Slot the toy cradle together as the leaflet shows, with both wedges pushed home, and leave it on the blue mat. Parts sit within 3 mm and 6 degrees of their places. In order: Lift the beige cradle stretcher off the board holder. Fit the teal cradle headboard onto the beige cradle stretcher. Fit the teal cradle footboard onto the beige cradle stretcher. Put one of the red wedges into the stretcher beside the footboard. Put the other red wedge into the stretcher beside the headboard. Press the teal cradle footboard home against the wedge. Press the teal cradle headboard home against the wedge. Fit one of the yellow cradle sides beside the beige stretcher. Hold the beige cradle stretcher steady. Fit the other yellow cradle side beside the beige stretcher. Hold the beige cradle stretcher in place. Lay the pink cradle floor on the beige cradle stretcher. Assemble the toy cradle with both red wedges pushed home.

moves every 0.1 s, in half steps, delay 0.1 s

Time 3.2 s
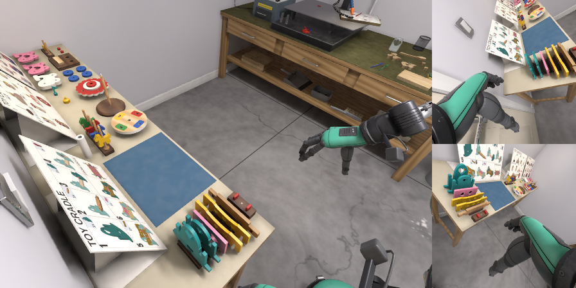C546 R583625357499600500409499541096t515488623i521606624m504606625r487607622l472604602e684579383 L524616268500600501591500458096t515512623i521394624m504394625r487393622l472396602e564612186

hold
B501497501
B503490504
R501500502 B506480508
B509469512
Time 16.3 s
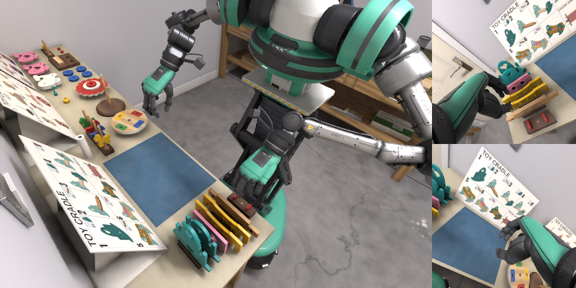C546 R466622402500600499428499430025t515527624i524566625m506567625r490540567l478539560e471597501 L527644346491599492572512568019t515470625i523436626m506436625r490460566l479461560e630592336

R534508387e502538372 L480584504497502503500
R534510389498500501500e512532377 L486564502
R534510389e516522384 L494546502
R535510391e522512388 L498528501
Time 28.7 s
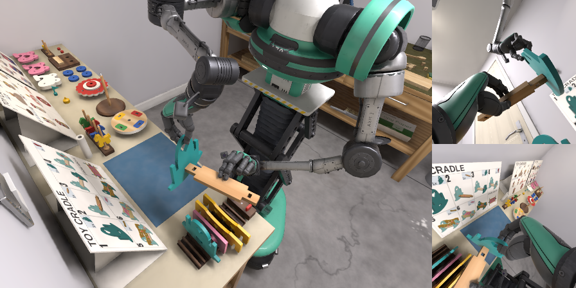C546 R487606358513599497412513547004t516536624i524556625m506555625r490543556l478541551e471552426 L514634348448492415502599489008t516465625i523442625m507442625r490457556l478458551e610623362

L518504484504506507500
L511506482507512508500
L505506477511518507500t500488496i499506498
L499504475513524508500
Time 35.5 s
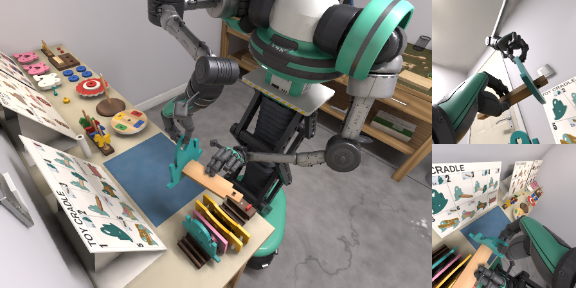C546 R487606358513599497412513547005t515536624i523556625m506555625r490543556l478542551e471552426 L504637354445501416491599507010t515466625i524441626m506441625r490457556l478458551e601626369

L503500501t500502500i500497500m500497500
L504500505t500506500i500494500m500494500r500501501l500501501
L510500518t500511500i500490500m500489500r500501502l500502504
L517498528t500510500i500490500r500502506l500501503
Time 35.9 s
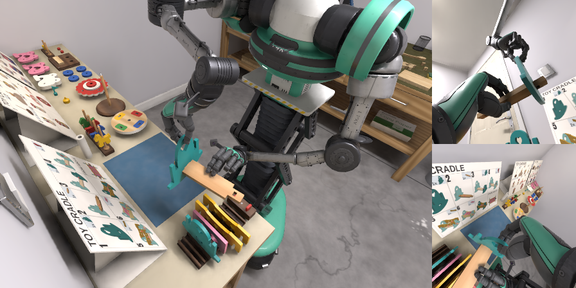C546 R487606358513599497412513547005t515536624i523556625m506555625r490543556l478542551e471552426 L505638354446502416491599508016t515469625i524437625m506437625r490457556l478459552e601626370

L517498528r500501504l501502503
L513500521r500501506l501501504
L508500512r500501505
Lr500501503l500499503
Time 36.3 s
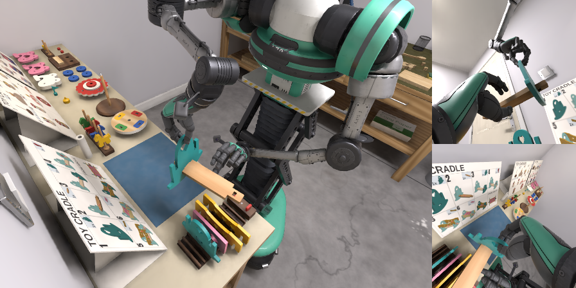C546 R487606358513599497412513547005t515536624i523556625m506555625r490543556l478542551e471552426 L508637360446502416491599508035t515478625i524428626m507428625r490459562l478461556e603627371

Lr500500502l500500502
hold
Lt500496500i500503500m500502500
R497498503 L505500503t500494500i500506500m500505500
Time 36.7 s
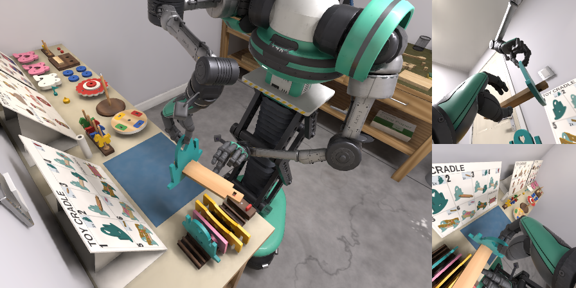C546 R487606358513599497412513547005t515536624i523556625m506555625r490543556l478542551e471552426 L508637360446502416491599508036t515478625i524428626m507428625r490460566l478461560e604627371

R492498507t499513496i500495499m500496498e494490508 L511500507502500499500t500494500
R481502512e492480515 L519498507505500496500i500504500m500505500e507502502
R473506521e488476523 L526496502508500491500t501495499m500502500r500500499l501500499
R465516534501500502500e479486532 L530494489516504484500t500499500m500501500r500501500l501500500e524500488
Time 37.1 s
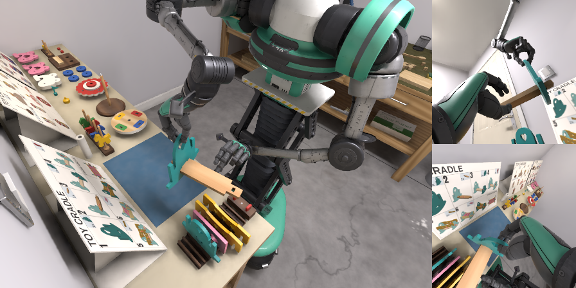C546 R484607360513599497412513547005t514536624i524556626m506556625r490543556l478542551e470550428 L511637361446504416492599510023t515472625i524434626m506434625r490460566l478461560e605627371

R459524544501498504500e471500542 L531492478523504478500t500501500r500500501e562482470
R456532554499498504500e467506550 L530488470525506473500r500500501e540484479
R453540559499498504500 L530490468526506471500t500501500e566470465
R455542562502498506500 L529492466529508472500
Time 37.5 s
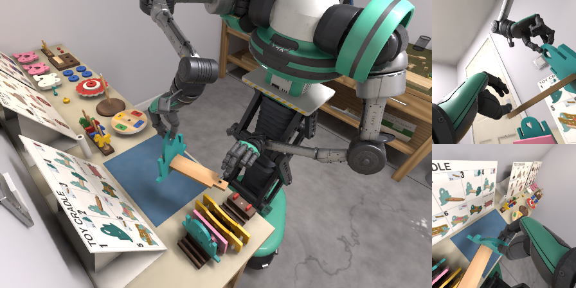C546 R475613369510599497412510546005t514536624i524556626m506556625r490543556l478542551e465549436 L517637357446526420508596526022t515472625i524434626m506434625r490460567l479461560e616624366

R455540562502498506500 L529488464527506473500
R454542560500498506500 L529490464527506473500
R454542560500498506500t501513495i499497498m499494497 L527490464527506473500
R456542560502498506500 L518494465527506473500
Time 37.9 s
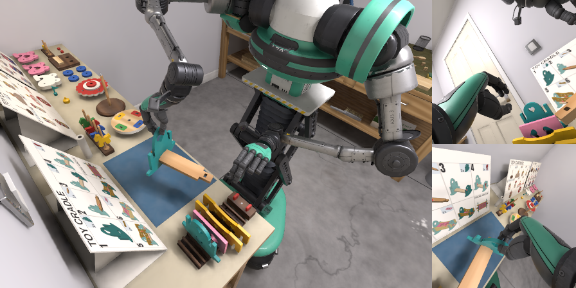C546 R465621381506600497411506544005t514536624i524556626m506556625r490543556l478542551e459552448 L523636350450552431528585544022t515472625i524434626m506434625r490460567l479461560e629616359

R457542557502500506500e486510548 L506496465527506473500
R462542547501500504500e490506541 L486500462529506472500
R470540537 L470504463529506472500
R477538526501500502500 L459504463530506474500
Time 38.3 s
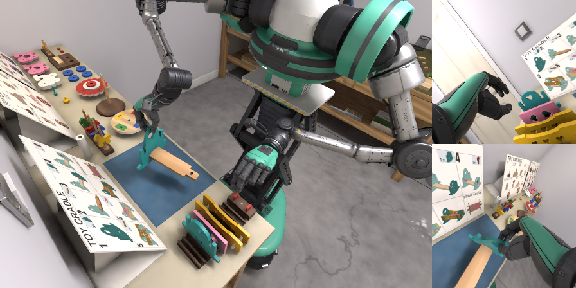C546 R457630392503600498410503544005t514536624i524556625m506556625r490543556l478542551e455554458 L523637343460574446545568558022t515472625i524434626m506434625r490460567l479461560e634609352

R483540520 L455510464530508474500
R486540517 L453508462530508474500e454494468
R486538515 L453508462529508472500e448492468
R490536514 L453510464531508471500e443494472
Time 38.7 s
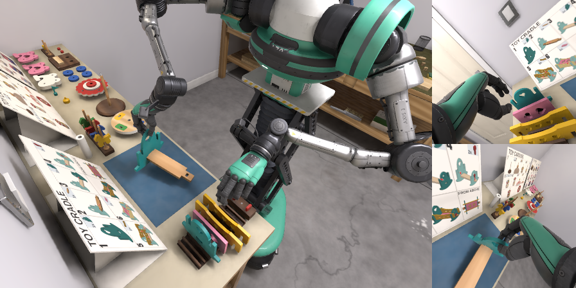C546 R453639396502600498410502544005t514536624i524556625m506556625r490543556l478542551e455557461 L514639336472589464559545567022t515472625i524434626m506434625r490460567l479461560e627608346

R491528511 L453510464532508473500e440492475
R496522508 L453510462530508474500
R497516503 L455508462530506474500
R499512503t502512496i499495499m500495498 L458512467528506477500
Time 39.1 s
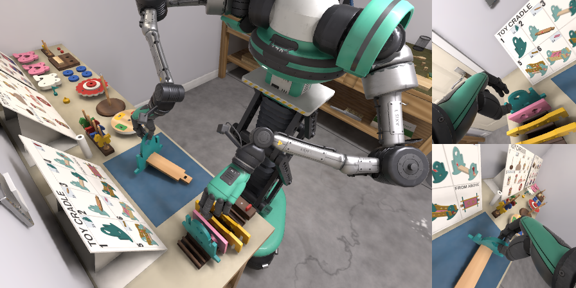C546 R451645398502600498410502544005t514536624i524556625m506556625r490543556l478542551e455560462 L505642329489598486569518570022t515472625i524434626m506434625r490460567l479461560e614606341

R500508500 L464516471523506480500
R500506500 L476522482515504487500
L486524490508502493500
L497522497
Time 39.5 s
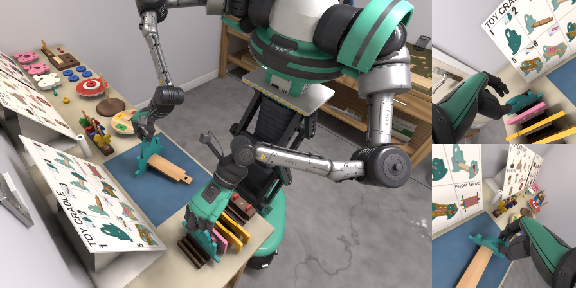C546 R451647398502600498410502544005t515536624i524556626m506556625r490543556l478542551e455561462 L499646324501600501572499569022t515472625i524434626m506434625r490460567l479461560e602605339

L500514500
L500508500
L500504500
hold
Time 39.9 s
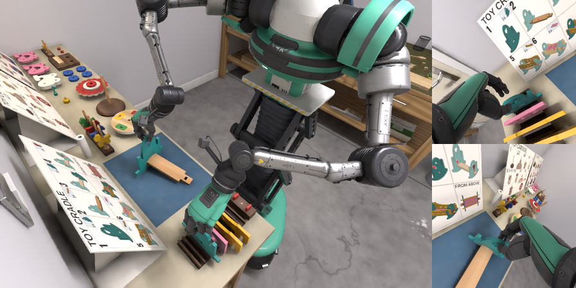C546 R451647398502600498410502544005t515536624i524556626m506556625r490543556l478542551e455561462 L498648324502600501572498569022t515472625i524434626m506434625r490460567l479461560e601606340

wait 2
R500502500 L500502500
L500506500501500502500
L501512502
L503518501
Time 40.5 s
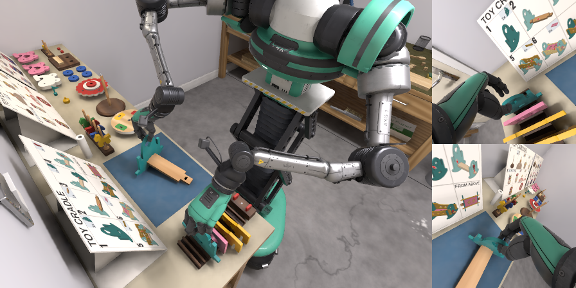C546 R451647398502600498410502544005t515536624i524556626m506556625r490543556l478542551e455561462 L498649324501600501572498569022t515472625i524434626m506434625r490460567l479461560e602606340

L502520499
L500520500499500503500
L500516500
L500510500
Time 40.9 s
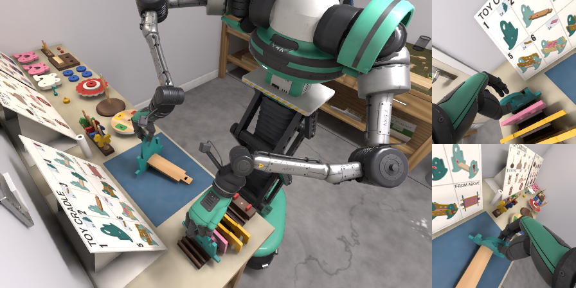C546 R451647398502600498410502544005t515536624i524556626m506556625r490543556l478542551e455561462 L499653324500600501572499569022t515472625i524434626m506434625r490460567l479461560e603607341

L500504500
hold
Lt500497500i500503500m500502500
Lt500495500i500506500m500505500
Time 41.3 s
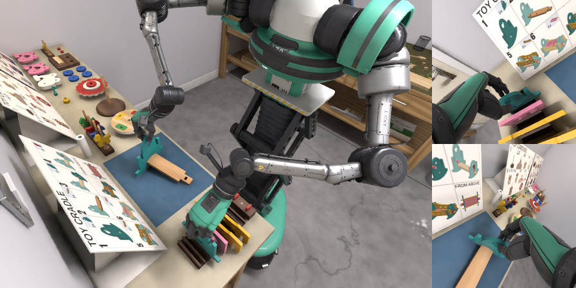C546 R451647398502600498410502544005t515536624i524556626m506556625r490543556l478542551e455561462 L499654324500600501572500569022t515472625i524434626m506434625r490460567l479461560e603608341

Lt500495500i500506500
Lt500495500i500506500m500505500
Lt500495500i500506500m500505500
Lt500495500i500506500m500505500
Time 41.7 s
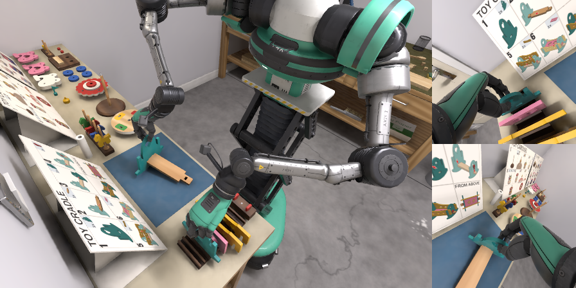C546 R451647398502600498410502544005t515536624i524556626m506556625r490543556l478542551e455561462 L499654324500600501572500569011t515466625i524441626m506439625r490460567l479461560e603608341

Lt500500499i500502500m500505500
Lt500500499m500505500
Lt500493498i499505498m500501499r500500499
Lt501487497i499506498m499501498r500500497l500499498
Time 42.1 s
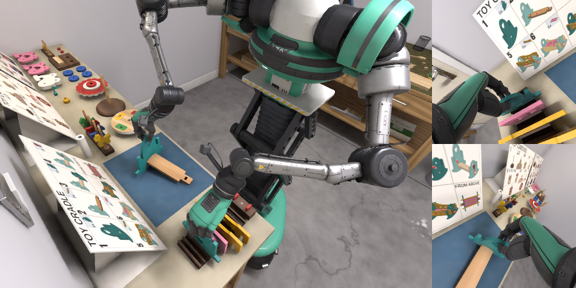C546 R451647398502600498410502544005t515536624i524556626m506556625r490543556l478542551e455561462 L499654324500600501572500569007t515466625i524444626m507445626r490460567l479461560e603608341

Lt501484496i498507498m499503498l500500497
Lm500505498r500500497l501500497
Lt501488496i498509497r500500497l501500497
Lr500500497
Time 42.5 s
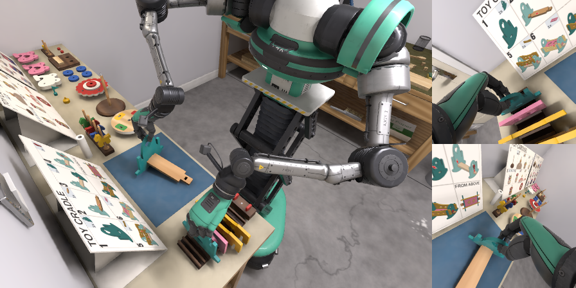C546 R451647398502600498410502544005t515536624i524556626m506556625r490543556l478542551e455561462 L499654324500600501572500569004t515463625i524444626m506443625r490460563l479461557e603608341

Lm499505497r500500497l500500498
L500498500r500500497l500500498
R499502503497500499500 L500492500
R497502503 L498480501r500499498l500499498
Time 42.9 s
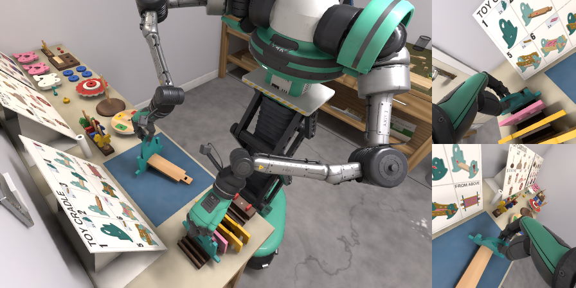C546 R451647398502600498410502544005t515536624i524556626m506556625r490543556l478542551e455561462 L499654324500600501572500569004t515464625i524445626m506444625r490460560l479461554e603608341

R493502504497500497500 L493460504
R492502507496500495500 L488442508500504500500
R490504507495500491500 L476426518500508500500t502487496r499499498l500499499e476480484
R490504507495500491500 L468422531501512502500
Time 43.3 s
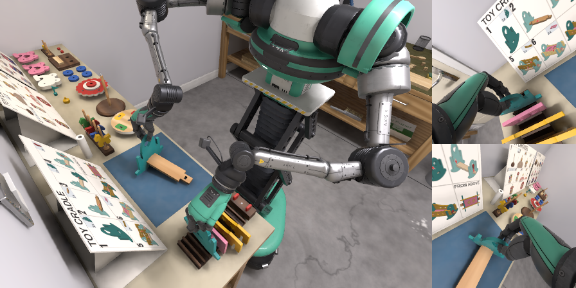C546 R450647398504600496410505544005t515536624i524556626m506556625r490543556l478542551e454561464 L498647325500600501573500569004t514464625i524445626m506443625r491459558l479460552e602606340

R488504508493500492500 L469436549501520504500
R488504508493500492500t500512496i499494498m500496499 L479456561501528504500m500505498r500498499l500499499
R488504510496500493500e499496517 L492478574501534504500
R488504508496500493500e499494517 L500494582502538506500
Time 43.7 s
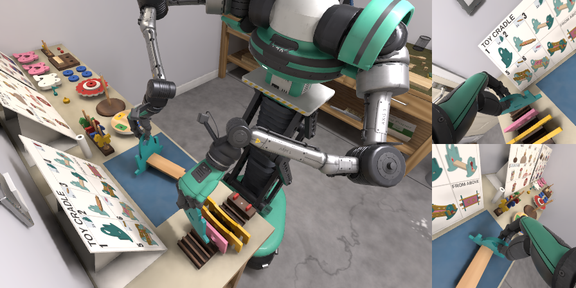C546 R448647400510599492411512543005t515536624i524556626m506556625r490543556l478542551e454561469 L492634334498600501581501558004t514464625i524445626m506443625r490458556l478459551e597604338

R488504508495500491500 L504504587502540508500
R488504508495500491500 L504504587502540508500
R488504508493500492500 L506508586500540508500
R488504508494500494500 L509516583502540506500
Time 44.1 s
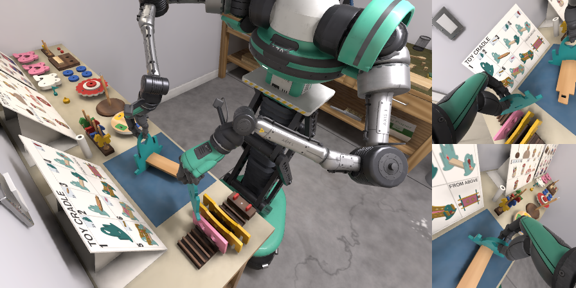C546 R446647401515598489412518543005t515536624i524556626m506556626r490543556l478542551e454560473 L492634351493600503594505534004t514464625i524445626m507443625r490457556l478458550e600605339

R490504507496500493500 L514534579502540506500
R490504507496500493500 L519548574502540508500
R490504507495500491500 L519562567502536508500
R490504507496500493500 L515564560502532506500
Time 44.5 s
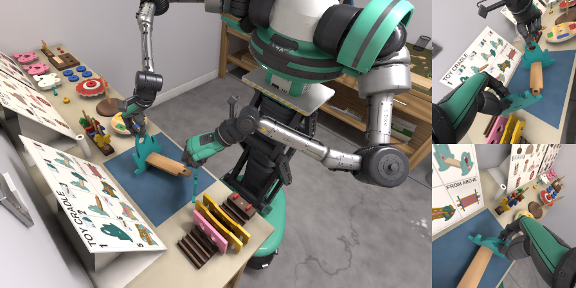C546 R444647402520597486413524542005t515536624i524556626m506556626r490543556l478542551e454560477 L494640368490599505599510506004t514464625i524445626m507443625r490457556l478458550e604607341

R494504506496500495500 L507556550501522504500
R495502504497500497500 L499540538501512502500
R499502503 L496524522
Rt502512496m500495498 L497512509
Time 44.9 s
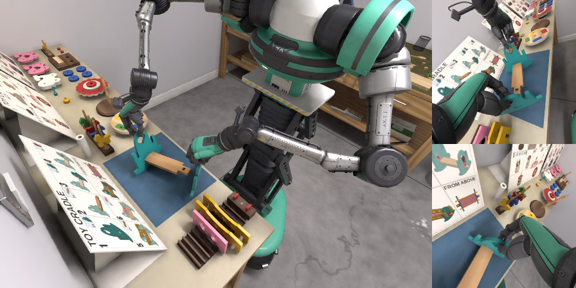C546 R442647403524596483414529542005t515536624i524556626m506556626r490543556l478542551e454560480 L496651378488599508599513490004t514464625i524445626m507443625r490457556l478458550e606610344

hold
hold
hold
Lt504487496
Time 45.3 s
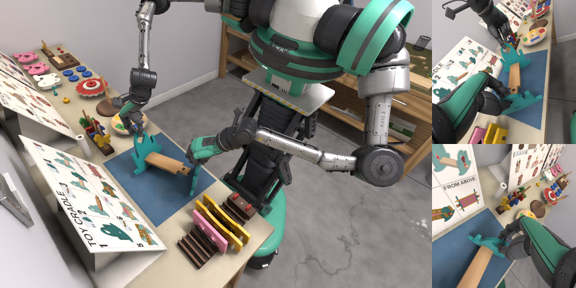C546 R442647403524596483414529542005t515536624i524556626m506556626r490543556l478542551e454561480 L496653379488599508599513489004t514464625i524445626m507443625r490457556l478458550e606611345

hold
hold
hold
L496498501501496502500
